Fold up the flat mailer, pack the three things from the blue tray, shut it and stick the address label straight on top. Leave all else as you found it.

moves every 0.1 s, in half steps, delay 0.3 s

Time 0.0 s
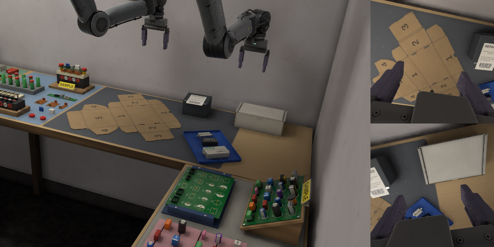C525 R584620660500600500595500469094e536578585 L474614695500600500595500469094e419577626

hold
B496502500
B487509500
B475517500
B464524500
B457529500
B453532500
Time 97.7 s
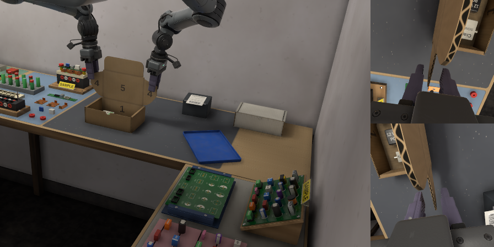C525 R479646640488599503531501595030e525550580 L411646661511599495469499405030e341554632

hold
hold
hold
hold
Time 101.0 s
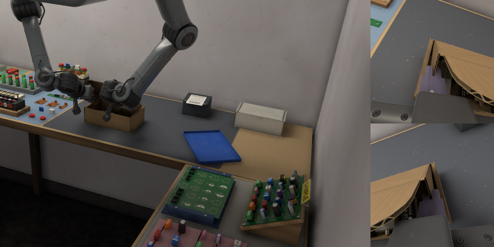C525 R459661621526559577592509462002e503570575 L415661635524559578597492476002e358568623

R500498498
R493486483e491500505
R487472466e480510499
R487478470e488522476
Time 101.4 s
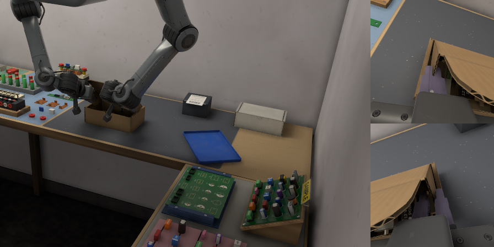C525 R459661621526559577592508462014e503570575 L415661635524559577597492476002e358568623

Re503530455
Re512530446
Re513530441
Re513528437
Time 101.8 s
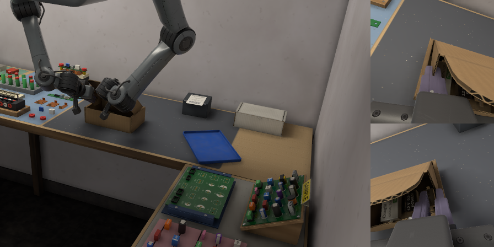C525 R457657615526559576592508462014e501574571 L416661635524559577597492475002e357568623

Re509526438
Re505524437
Re502522435
Re498520436
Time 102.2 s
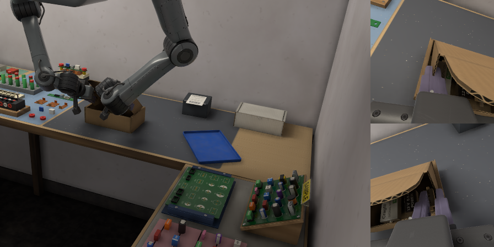C525 R457657615526559576592508462014e504580558 L416661635524559577597492475002e357568623

Re494518436
Re490518437
Re484516438
Re480514438
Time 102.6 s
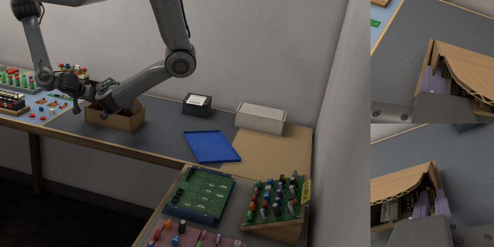C525 R457657615526559576592508462014e504585543 L416661635524559577597492475002e357568623

Re476512437
Re473510439
Re467508440
Re463506441
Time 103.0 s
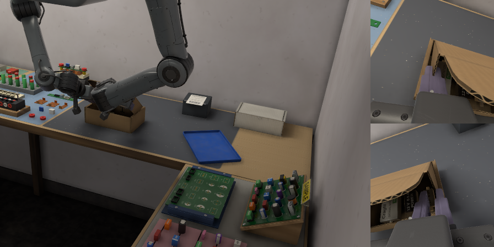C525 R458657615526559576592508462014e499588529 L416661635524559577597492475002e357568623

Re459504444
Re455502446
R500498502e450500449
Re446498452
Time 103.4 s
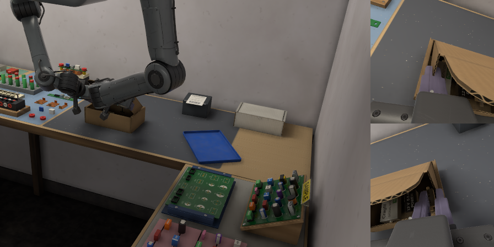C525 R457657615526559576592508462014e491589517 L416661635524559577597492475002e357568623

R495492483498500502486e460492447
R484474450497498507500e493484438
R474456435494494513500
R464442449491492518500
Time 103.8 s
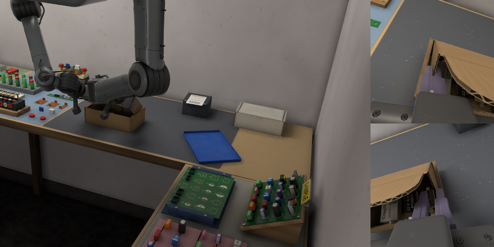C525 R457656614526559576592508462014e481588505 L416661635524559577597492475002e357568623

R456432478489492518500
R451426510489492518500
R450428532491492520500
R446436543491492520500
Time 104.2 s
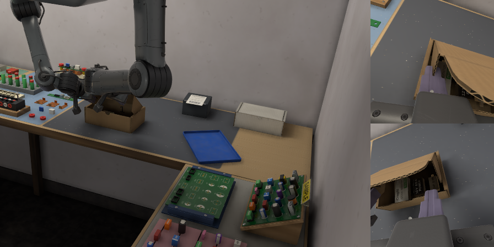C525 R450644604514567573593517466000e484584494 L416661635524559577597492475002e357568623

R450456544490494516500
R460486541
R475508534e481512535
R490518526
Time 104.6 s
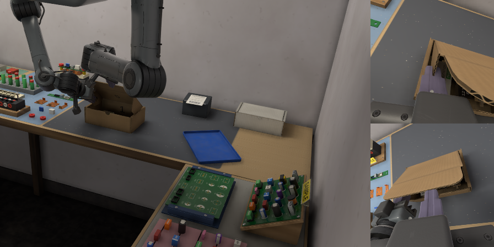C525 R438631612501573568592527470000e478587499 L416661635524559577597492475002e357568623

R500516516
R501508506 L500500500
R501506504
hold
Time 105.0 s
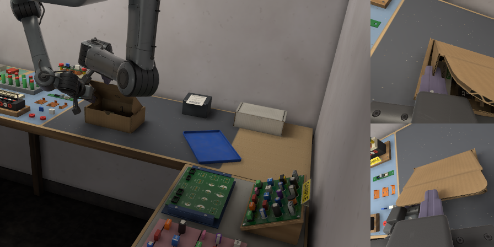C525 R435633617500574568591527470000e476589505 L416661635524559577597492476002e357568623

hold
hold
L499500496500500500512
hold
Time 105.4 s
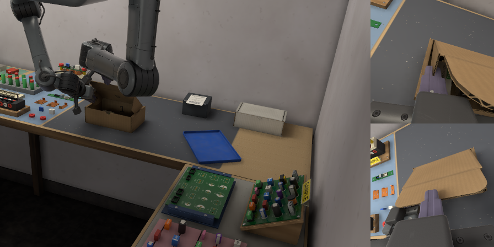C525 R435633617501574567591527470000e476589505 L416661635524559578597493476002e358568623

hold
hold
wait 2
L499492492e500502498
L492478473e498512488
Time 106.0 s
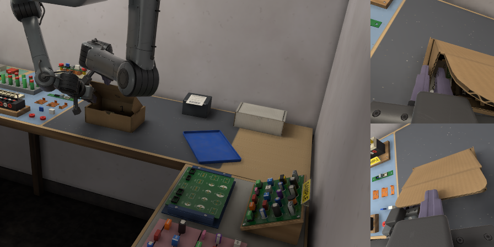C525 R435633617501574567591527470000e476589505 L415661635524559578597493476014e358568623

R500502502500500502500 L471468468500504502500e480512487
L440468481499512508500e432500494
L425474511499526522500e385470514
L431482541498546539500e361432531
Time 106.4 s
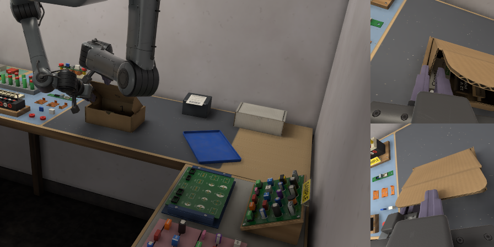C525 R435633617500574568591528470000e476589505 L413657630525559577596493475014e356570621

L456488559497558547486e366410535
L491496562495558545500e400420521
R500502500 L520502562492556544500e439440513
L532504564492554544500
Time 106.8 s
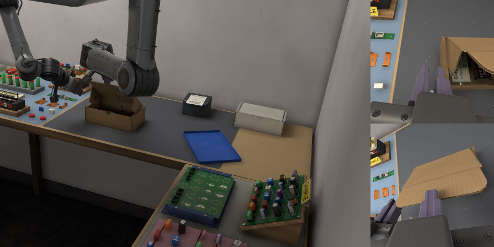C525 R435633618500574568591528470000e476589505 L399653637530567567583516447014e330558626

L536506563495556545500
L546506560493558548500
L562508547492562552500e586478548
L576508537492566556500e625484548
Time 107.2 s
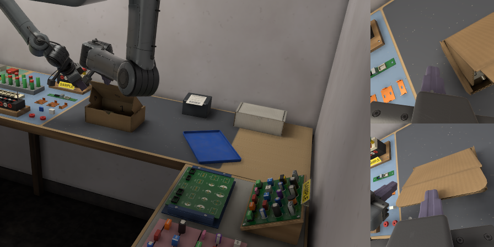C525 R435633618500574568591528470000e476588505 L406653651531580552545535418000e324547631

L587508527494562554500e647492534
L590510519495552545500e652498515
L589516503496532527500e629510497
L587522489e602524480
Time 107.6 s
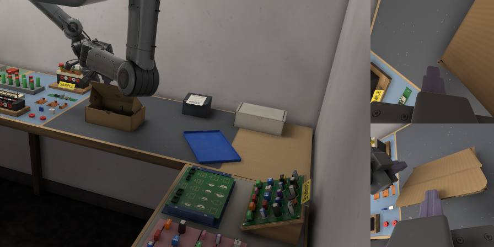C525 R435633618500574568591528470000e476589505 L422655660517592536488538408000e349543640

L579536472
L570544465
L540548472
L514542486
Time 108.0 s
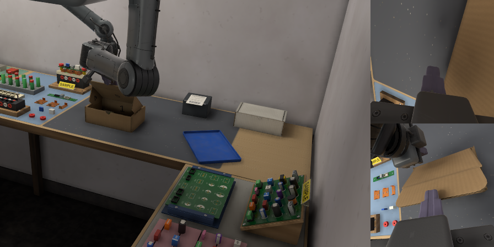C525 R435633618500574568591528470000e476588505 L441660658511594532471534411000e373548637

L499524496
L500506498
hold
hold
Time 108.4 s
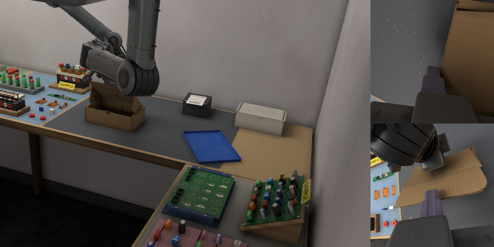C525 R435633618500574568591528470000e476588505 L446668655511594532471534411000e380554631

R500508500 L499504496
R500514500 L499506494
R499522496
R499528494
R499538494
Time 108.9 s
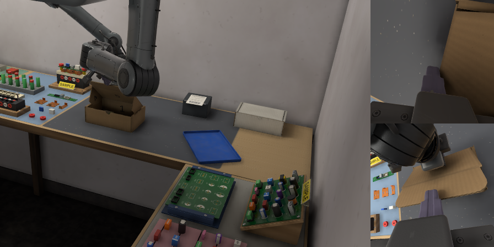C525 R435634617500574567591528470000e476588505 L446669654511594532471534411000e380554631

R499546494
R500550500
R503552506
R504550512
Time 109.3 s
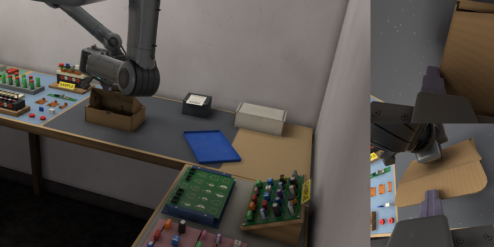C525 R434641614499574567591528470000e476588503 L446669655511594533471535411000e380554631

R506546515
R507536521
R510528527
R510520529
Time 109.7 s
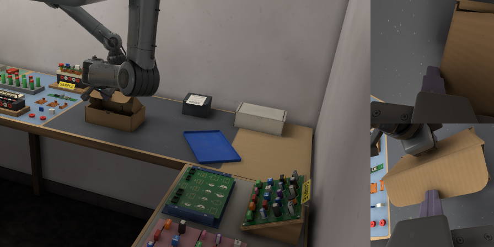C525 R434652616500574567591528470000e476588505 L446669655511594533471535411000e380554631

R510518527 L497508496
R506520515 L500520502
R502522502 L503534508
R499528492 L503536510
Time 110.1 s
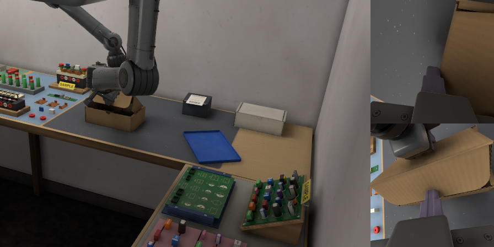C525 R436657621500574567591528470000e475589509 L446669655511594533471534411000e380554631

R497532492e501502506 L501540508
R494536489 L498540502
R494532487 L500536500
R495512483 L500532500
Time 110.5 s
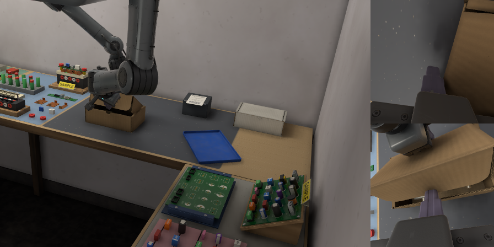C525 R436663620500574568591528470000e475590510 L447674658511594532471534410000e384557627

R499490480 L500530500
R499472470 L500528498
R499466464 L498524498
R500478474 L497518496
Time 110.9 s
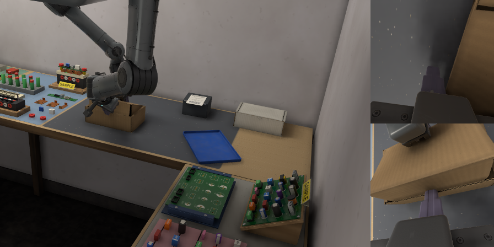C525 R435665617500573568591528470000e475589509 L448679659510595531471533410000e389560622

hold
hold
hold
hold
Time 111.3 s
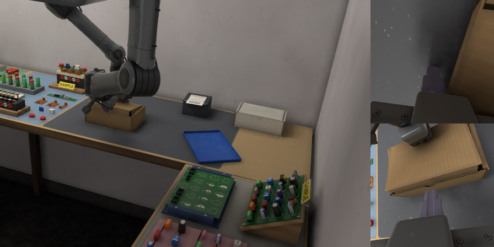C525 R435660612500574568591528470000e477588504 L448681660510595531471532410000e391561620

R500500498
hold
R499500496
hold
hold
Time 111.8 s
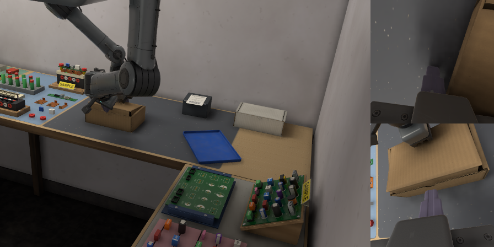C525 R435660612500574568591528470000e477588504 L448681660511595531471532410000e391561620

hold
R530484483500494490500 L494478485
R566466470503488477500 L490446473e449462560
R599466475503476455500 L492424475
R624472491504464433534 L492424477
R634482502505460424500e593482512 L493442483
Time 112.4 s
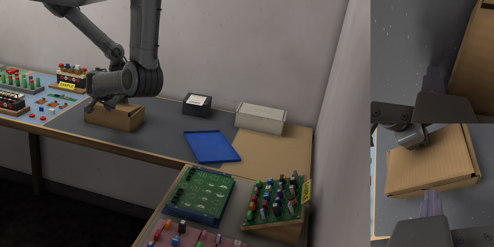C525 R442657608503573568594520474000e483587500 L447676657511594531471533410000e385558627

R637490511507460424500 L496462484498492498500
R634498528507460424500 L495472479489462494500
R626506545506460422500 L489474469478432491500e483518493
R617512563504458422500 L486482462474420488500e480526487
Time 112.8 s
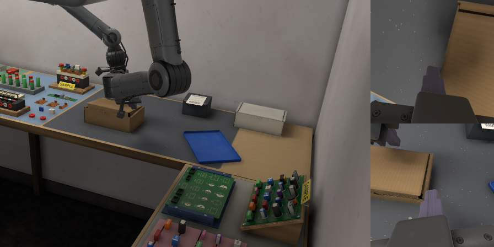C525 R471652608519564575595468502000e502583501 L445663652511594532473534410000e377551634

R611518578505458424500 L485492458474418488500e475530484
R602524588505460424500 L483496454474418488500
R599526590505462426500 L483496454474418488500
R593526593503470443500 L483498454474418488500
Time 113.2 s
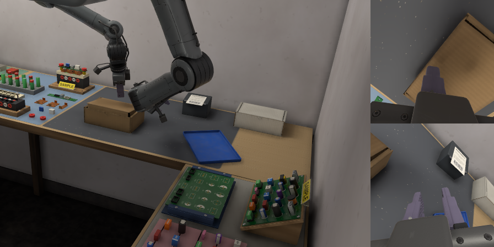C525 R497655622527546585556421525034e514580513 L443659644505598519529517406000e372556632

R589528592502480463500 L485502454476418487500
R563526579501490482500 L485510458476422487500e455532472
R535522559 L486518460478430489500e457528472
R513514532498500500500 L487520470487458494500
